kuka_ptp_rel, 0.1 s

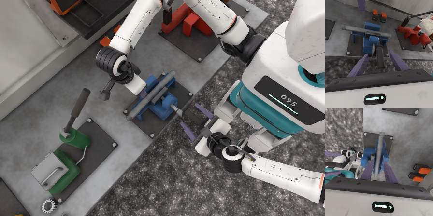R joints -23 136 17 89 -46 91 11, 400 -413 244, -19 0 -98, 0 -100 0, 36. L joints 123 0 -125 96 13 30 -57, 330 -212 185, -27 -73 -62, -91 0 41, 80. Torso joints 390. Camera 570 -111 944, -23 -25 -94, -67 74 -3

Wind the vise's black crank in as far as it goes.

R: PTP_REL {A1 -0.03, A2 -0.03, A3 -0.01, A4 -0.05, A5 -0.02, A6 0.00, A7 -0.05}
L: PTP_REL {A1 0.00, A2 -0.06, A3 -0.02, A4 -0.11, A5 -0.04, A6 0.06, A7 0.00}
L: GRIP(76.0)
